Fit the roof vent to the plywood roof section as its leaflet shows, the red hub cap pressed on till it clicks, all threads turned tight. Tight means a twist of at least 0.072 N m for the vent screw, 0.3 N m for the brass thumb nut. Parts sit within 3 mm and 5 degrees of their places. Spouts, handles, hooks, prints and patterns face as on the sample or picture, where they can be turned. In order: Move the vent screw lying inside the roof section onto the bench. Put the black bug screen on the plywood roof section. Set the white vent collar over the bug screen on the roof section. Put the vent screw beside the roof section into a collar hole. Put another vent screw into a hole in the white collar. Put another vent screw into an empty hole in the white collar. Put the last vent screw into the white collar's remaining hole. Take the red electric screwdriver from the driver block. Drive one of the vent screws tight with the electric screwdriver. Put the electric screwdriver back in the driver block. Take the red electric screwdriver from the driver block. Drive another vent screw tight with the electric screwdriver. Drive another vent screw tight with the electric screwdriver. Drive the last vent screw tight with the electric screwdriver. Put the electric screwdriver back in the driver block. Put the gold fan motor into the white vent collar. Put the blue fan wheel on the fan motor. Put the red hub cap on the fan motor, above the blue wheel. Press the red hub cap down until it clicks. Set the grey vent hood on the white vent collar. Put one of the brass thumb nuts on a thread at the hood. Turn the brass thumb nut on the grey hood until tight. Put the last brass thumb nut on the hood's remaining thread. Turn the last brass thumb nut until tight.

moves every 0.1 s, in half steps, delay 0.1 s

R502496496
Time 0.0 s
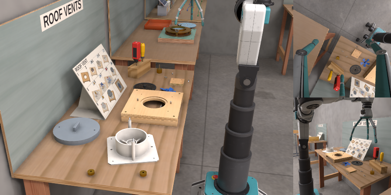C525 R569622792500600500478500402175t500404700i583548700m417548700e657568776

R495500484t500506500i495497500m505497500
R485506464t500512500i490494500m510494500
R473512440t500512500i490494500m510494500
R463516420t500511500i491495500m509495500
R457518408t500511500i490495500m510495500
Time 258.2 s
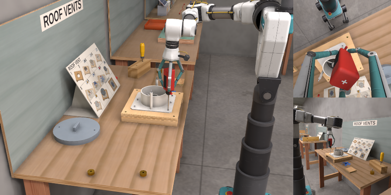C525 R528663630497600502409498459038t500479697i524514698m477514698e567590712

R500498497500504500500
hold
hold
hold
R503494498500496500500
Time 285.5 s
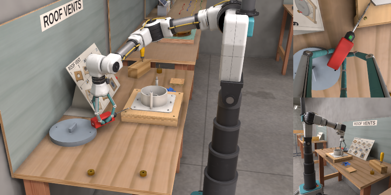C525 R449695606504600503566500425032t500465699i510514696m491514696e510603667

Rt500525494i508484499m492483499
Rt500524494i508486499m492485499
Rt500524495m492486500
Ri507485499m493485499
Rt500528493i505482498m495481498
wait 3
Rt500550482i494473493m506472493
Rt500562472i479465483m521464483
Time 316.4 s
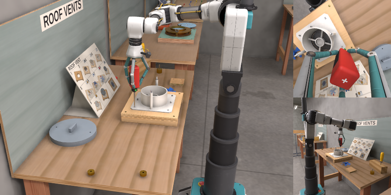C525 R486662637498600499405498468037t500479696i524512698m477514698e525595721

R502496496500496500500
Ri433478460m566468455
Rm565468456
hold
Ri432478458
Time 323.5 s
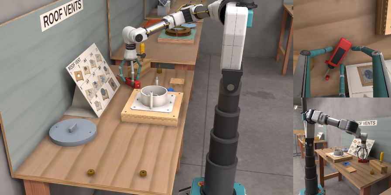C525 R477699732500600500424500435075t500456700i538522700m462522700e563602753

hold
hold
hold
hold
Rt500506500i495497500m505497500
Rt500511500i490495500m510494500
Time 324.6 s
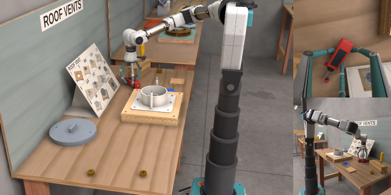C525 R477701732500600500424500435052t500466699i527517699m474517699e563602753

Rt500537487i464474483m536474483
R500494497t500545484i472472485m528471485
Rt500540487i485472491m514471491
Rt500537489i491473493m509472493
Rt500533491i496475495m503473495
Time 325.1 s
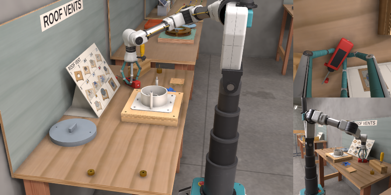C525 R477701732500600500424500435032t500467699i508515695m493515695e563602753

Rt500528493i504478498m496476498
Rt500525494i509482499m492480499
Rt500523495i510485500m491484500
Rt500522495i510488500m490487500
Rt500523495i509487500m491486500
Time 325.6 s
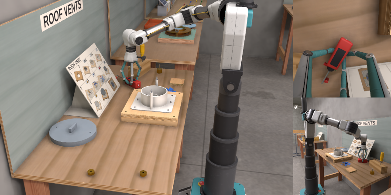C525 R477701732500600500424500435034t500464699i512513696m490513696e563602753

Rt500524494i508485499m492484499
Rt500526494i506483499m493482499
Ri506482499
Rt500528493i505481498m494480498
Ri506482498m494481498
Rt500526494i507484499m493483499
Ri507485499m492484499
Rt500525494
Rt500545484i496476494m502474494
Rt500560474i479466484m520464484
Rt500561472i478464483m521463483
Rt500552479i480464483m519462483
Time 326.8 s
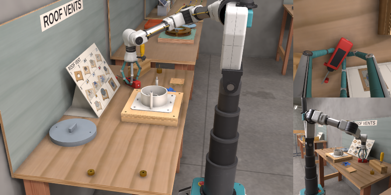C525 R477701732500600500424500435031t500464699i509512696m491513696e563602753

Rt500554479i483464484m516463484
Ri484465485m515463485
hold
hold
hold
hold
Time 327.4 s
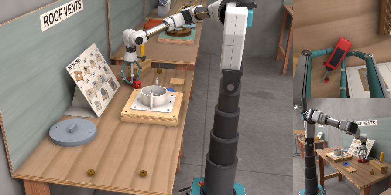C525 R477701732500600500424500435030t500461699i509509696m492510696e563602753

R502494499t500557478i485466485m514465485
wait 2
R500488497
R500482497
R500478497
R500476497t500556480i465476476m537475475
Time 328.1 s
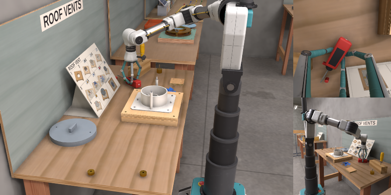C525 R477700733500600500424500435030t500461699i508509695m491509696e563602754

R500474497502500499500
R500476497
R500482497t500552482i472470480m530470478
R500488497
Ri472469479m530468477
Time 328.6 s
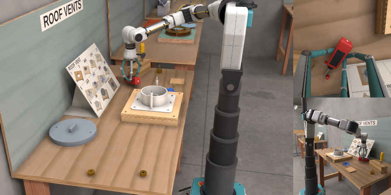C525 R477697733500600500424500435028t500464698i504512693m496512694e563601754

hold
hold
R500482497i473469480m529468478
R503466498
R506450498
R510440497
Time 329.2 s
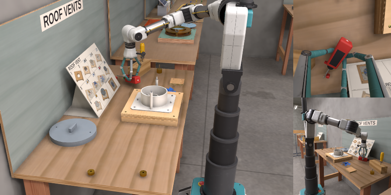C525 R477694733500600500424500435028t500464698i504512693m496512694e564599755

R515426496e516468515
R520414497500498500500i474468480m528468478e521460519
R525402497500496500500
R528398497503492500500
R530396497506484501500i475468481m527467479
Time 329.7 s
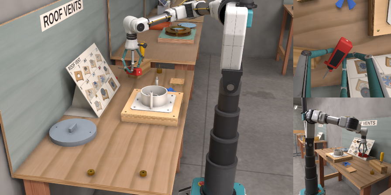C525 R479681733500600500424500435028t500464698i504512693m496512694e567593757

R530398497507476502500
R529402496510464503500
R528408497514458505500
R526414495515452504500i476468482m526467479
R526420495516452505500
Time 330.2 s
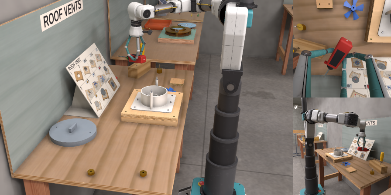C525 R485660733496600506440503420028t500464698i504512693m496512694e574585761

R524426495514454505500
R522436496514460505500i477467482m525467479
R518450497510468503500
R513464498508476501500i470473480m531473478
R508476497
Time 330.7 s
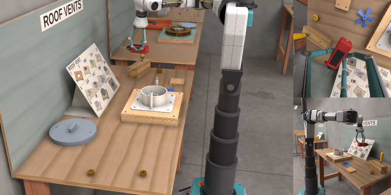C525 R489647733491599513465509407028t500464698i504512693m496512694e579582763

hold
hold
hold
hold
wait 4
R499494498504492499500e504492502
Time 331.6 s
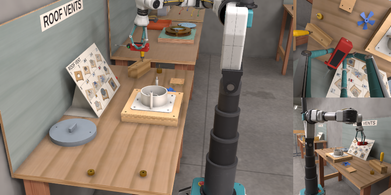C525 R489646733490599514469510406028t500464698i504513693m496513694e579582763

R498492501510482497500
R496488505518468497500
R493484508524456492500
R493484510528448491500
R491482512532442489500
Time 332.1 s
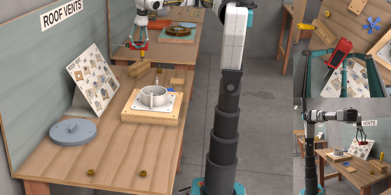C525 R488644735490597521487520403028t500464698i504513694m496513694e577580762

R492480513534440489500
R494480515534438489500
R494480515534438489500
R494482515534438489500
R494482515534438489500
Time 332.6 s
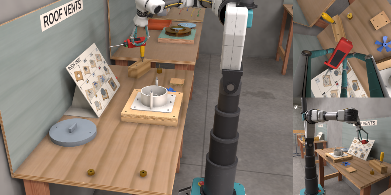C525 R486641740483590539533543416029t500465698i504513694m496513694e574580762

R496482515534438489500
R496482515534438489500e526496508
R497482517534438489500e536494511
R497482520536438488500e534496509
R498484521538440487500e541496512
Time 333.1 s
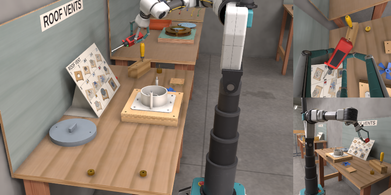C525 R484638745472582549565554446029t500465698i504513694m496513694e577580763

R500486527541444485500
R504490532544446482500
R509496538550452480500
R512500543553456481500
R516504548557460480500
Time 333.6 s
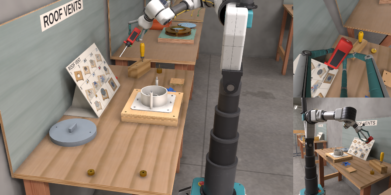C525 R483636753459568561585553496029t500465698i504513694m496513694e584580764

R518504551557464480500
R518506551559464479500
R519504553559464479500
R518506551557466480500
R518504551554468482500
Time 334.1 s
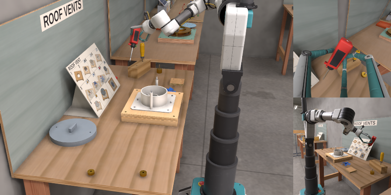C525 R486636766451548573587533537029t500465698i504513694m496513694e592583766

R515508544548472484500
R511510539543476488500
R507514530538482491500
R503518525534488495500
R498522521530492497500
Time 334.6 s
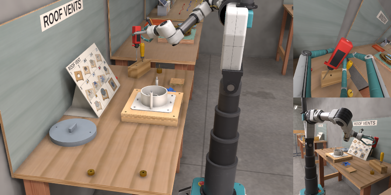C525 R487638774443529576581511557029t500465698i504513694m496513694e598586766

R497526520529494499500e485512496
R499522518526496501500e486506498
R499520516521496502500
hold
hold
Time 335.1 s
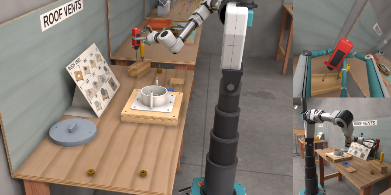C525 R486642778440517578580502560029t500465698i504513694m496513694e596587766

R502498499503500500500
R502496496
hold
hold
R502496496501500502500
R502500496505500504500
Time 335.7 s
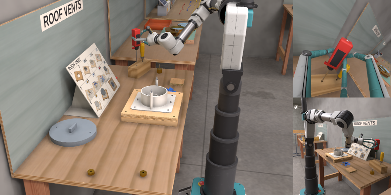C525 R486643779440516578580501561029t500465698i504513694m496513694e595588765

R502504496
R503508498
R503508498
R503508498501500502500
R502510496
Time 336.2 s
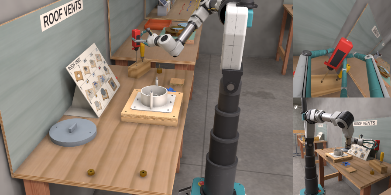C525 R486645779440513579579500561029t500465698i504513694m496513694e593589765

R502510496
R502512496
R502510496
R502512496
R502510496
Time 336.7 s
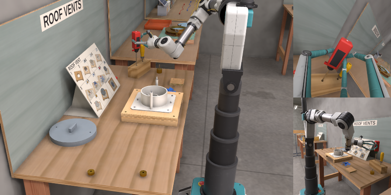C525 R486647779440513579580501561029t500465698i504513694m496513694e592590765

R502510496
R500510497
R500510497
hold
R503502498
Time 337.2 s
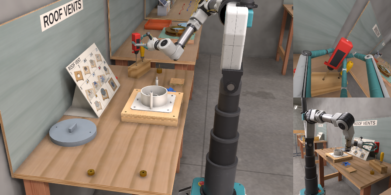C525 R486651779440513579580501561029t500465698i504513694m496513694e591591764

hold
hold
hold
R502498496
R502510496
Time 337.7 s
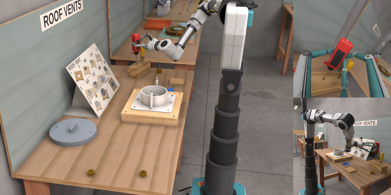C525 R486651779440513579579500561029t500465698i504513694m496513694e591592764

R502526496
R500540497e491524494
R500546497e490530493
R502546496
R502540496500500500500
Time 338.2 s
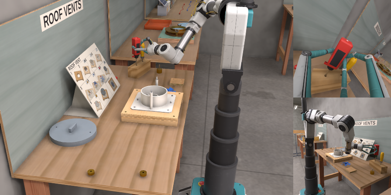C525 R486659779440513579580500561029t500465698i504513694m496513694e588596763

R502526496498502497500
R501510494494504495500
R499498496488508491500
R501492494486510491500
R499490496483512490500
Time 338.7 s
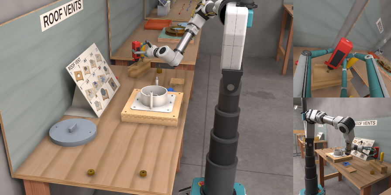C525 R486663779443519580582500558029t500465698i504513693m496513694e587597763

R498490494482514489500
R498488494479518488500
R498488494478520487500
R497488492475522486500
R497488492473524487500
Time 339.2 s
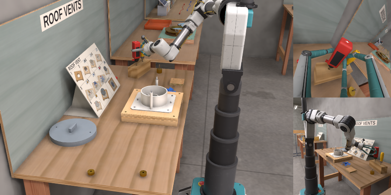C525 R486663779456535583588500547029t500465698i503513693m496513694e584595763

R497488492470526487500e473478497
R497488492470528487500e470474497
R495488494469528488500
R495488494467530489500i470472479
R495488494464532492500
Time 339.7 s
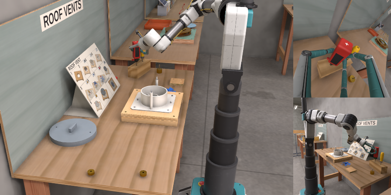C525 R486663778473553581595500531029t500465698i503513693m496513694e579591762

R495486494464534492500
R496486495462536493500i471472480
R496486495462536496500
R496488495462536499500
R498488497463536500500
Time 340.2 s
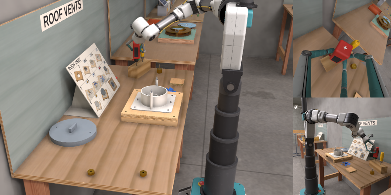C525 R487663777496574567600500505029t500465698i503513693m496513694e572587760

R496488498463536500500
R497488500462538503500
R497490500464538505500m532471477
R500490500463538507500
R500490500464536509500
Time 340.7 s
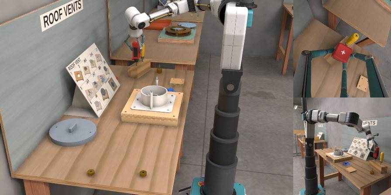C525 R486663777509588548598500481028t500465698i502513693m496513695e570586760

R500490500466536511500
R500490500468536511500
R500490500471534511500
R500492500472532513500
R502492499475532513500
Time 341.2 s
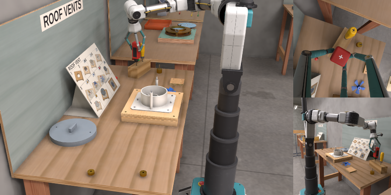C525 R486663776511596524590500457028t500465698i502513693m496513695e570585760

R503492500476530515500
R504492499478528514500
R504494499481526514500
R503494498482524513500
R503494498484520512500
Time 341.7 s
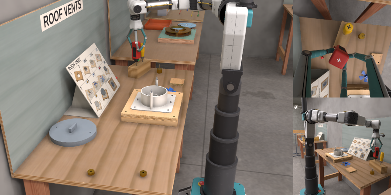C525 R486663775504600506579501438028t500465698i502513693m496513695e575585762

R502494499487518510500
R503494498490512507500
R502494496
hold
hold
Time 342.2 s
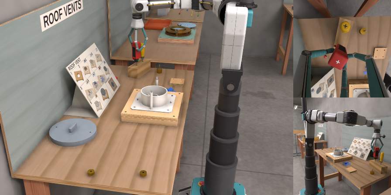C525 R486663775500600500574500432028t500465698i502513693m496513695e578585762

hold
R502474496
R502450496
R502418496
R504398495
R504390495
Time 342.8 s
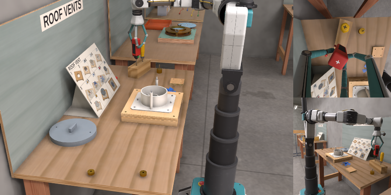C525 R486656775500600500574500432028t500465698i503513693m496513695e578583763

R503394490500502500500
R504412475500508500500
R504432452500518500500
R508458417500532500500
R510478386500546500500e504492502
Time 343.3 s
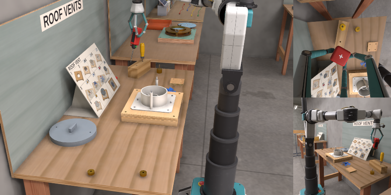C525 R486638769500600500568500426028t500465698i503513693m496513694e578578763

R510492363500554500500
R511498353498558501500
R511500350498558501500
R512500352497560500500
R512500352499560498500
